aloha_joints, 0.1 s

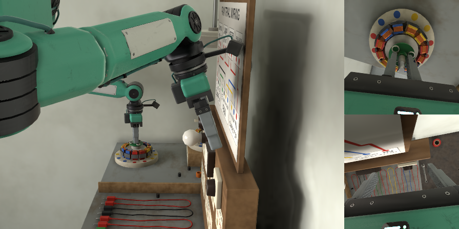R joints 70 54 -73 118 -118 86 -118, 573 -246 409, 35 0 -94, 0 -100 0, 110. L joints -23 40 10 100 41 -81 11, 335 533 90, 0 0 -100, 21 -98 0, 22. Torso joints 896. Base. Camera 502 -928 653, -1 96 -30, 100 1 1
[-0.403, 0.704, 0.179, 1.750, 0.722, -1.419, 0.189, 0.20, 1.215, 0.944, -1.279, 2.063, -2.067, 1.496, -2.066, 1.00, 0.896, 0.000, 0.000, 0.000]

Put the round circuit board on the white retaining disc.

[-0.397, 0.700, 0.170, 1.735, 0.718, -1.409, 0.185, 0.29, 1.215, 0.944, -1.279, 2.063, -2.067, 1.496, -2.066, 1.00, 0.896, 0.000, 0.000, 0.000]
